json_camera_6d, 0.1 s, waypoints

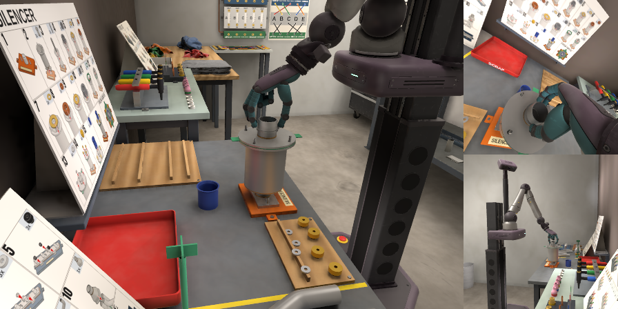R 86 -79 776, -3 91 40, -100 -4 0, 48, tips 16 15 124, 24 79 126, 6 77 125, -10 42 57, -22 41 52. Base. Camera 469, 2 -91 -42
{"arm": {"position": [0.086, -0.079, 0.776], "rotation": [-0.016, 0.404, -0.915, -0.999, -0.039, 0.001], "gripper": 0.048, "thumb": [0.016, 0.015, 0.124], "index": [0.024, 0.079, 0.126], "middle": [0.006, 0.077, 0.125], "ring": [-0.010, 0.042, 0.057], "little": [-0.022, 0.041, 0.052]}, "base": [0.000, 0.000, 0.000]}

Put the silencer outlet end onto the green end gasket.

{"arm": {"position": [0.086, -0.079, 0.776], "rotation": [-0.016, 0.404, -0.915, -0.999, -0.038, 0.001], "gripper": 0.058, "thumb": [0.015, 0.010, 0.124], "index": [0.024, 0.083, 0.126], "middle": [0.006, 0.083, 0.125], "ring": [-0.010, 0.041, 0.061], "little": [-0.021, 0.039, 0.056]}, "base": [0.000, 0.001, 0.000]}
